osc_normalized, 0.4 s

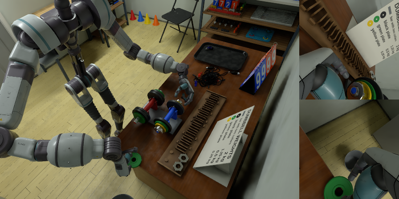R 577 -300 70, -23 58 -78, 32 -71 -63, 24, tips 21 27 153, 22 90 155, 9 54 93. L 612 226 86, 1 -100 -1, -84 -2 54, 42, tips 22 -15 153, 22 -101 155, 9 -54 93. Base. Camera 990 -549 1090, -42 50 -75, 82 56 -9

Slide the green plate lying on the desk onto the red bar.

[0.053, -0.140, -0.043, 0.428, 0.175, -0.020, 0.59, 0.000, 0.000, 0.000, 0.000, 0.000, 0.000, 0.000, 0.000, 0.000, 0.000, 0.000, 0.000, 0.000, 0.000, 0.000, 0.28, 0.000, 0.000, 0.000, 0.000, 0.000, 0.000, 0.000, 0.000, 0.000, 0.000, 0.000, 0.000]
